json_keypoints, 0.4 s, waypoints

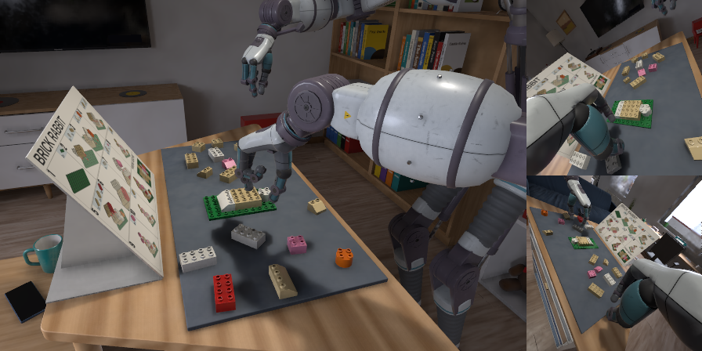R 509 -424 181, 0 0 -100, 85 52 0, 4, tips 21 40 153, 24 75 155, 8 54 93. L 658 53 101, 4 -7 -100, -58 81 -8, 25, tips 21 -27 153, 22 -90 155, 9 -54 93. Camera 864 662 471, -29 -84 -47, -95 32 1
{"right": {"points": [509.1, -424.4, 301.2, 498.9, -430.7, 181.2, 519.3, -418.1, 181.2], "thumb": [21.3, 40.4, 153.5], "index": [24.0, 75.1, 155.1], "middle": [8.2, 54.4, 92.9]}, "left": {"points": [652.9, 60.7, 221.1, 644.5, 70.8, 99.7, 670.5, 34.6, 103.2], "thumb": [21.2, -26.8, 153.1], "index": [22.2, -89.6, 154.9], "middle": [8.5, -54.2, 93.2]}}

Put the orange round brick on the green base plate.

{"right": {"points": [509.1, -424.3, 300.9, 498.6, -430.8, 181.0, 519.1, -418.2, 180.9], "thumb": [21.4, 40.2, 153.3], "index": [24.0, 75.3, 155.1], "middle": [8.4, 54.4, 93.2]}, "left": {"points": [563.8, 188.6, 205.0, 548.3, 196.0, 84.2, 587.8, 174.4, 86.2], "thumb": [21.4, -26.6, 153.2], "index": [21.8, -89.7, 154.8], "middle": [8.5, -54.2, 93.4]}}
